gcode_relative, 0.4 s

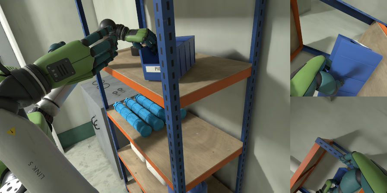R 322 -218 660, 43 89 14, 88 -45 12, 96, tips 15 -12 123, 21 106 124, 4 106 125, -13 107 122, -28 104 102. L 609 79 514, 60 -6 -80, -42 83 -38, 0, tips 16 -38 123, 21 -51 124, 6 -50 123, -13 -52 122, -28 -56 109. Camera 286 -677 717, 28 85 -44, 91 -38 -14

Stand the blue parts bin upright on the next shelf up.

T2 G91 G1 X-0.2 Y-1.1 Z-9.5
